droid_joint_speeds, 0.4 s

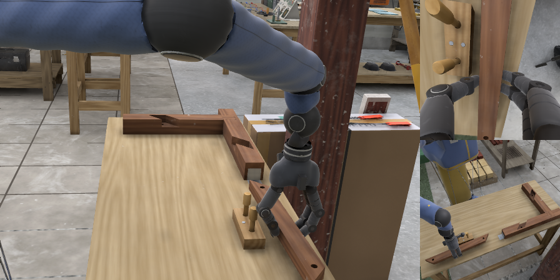R joints 104 57 -123 94 -69 6 141, 762 -512 53, 0 0 -100, 97 -26 0, 38, tips 0 -30 175, 15 30 177, -15 30 177. Torso joints 697. Base. Camera 134 -1279 644, 44 82 -37, 89 -45 6

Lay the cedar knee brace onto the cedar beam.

[0.18, 0.01, -0.03, 0.04, -0.12, 0.09, 0.02, 0.85, 0.000, 0.000, 0.000, 0.000, 0.000, 0.000, 0.000, 0.000, 0.000, -0.009, 0.000, 0.000, 0.000]
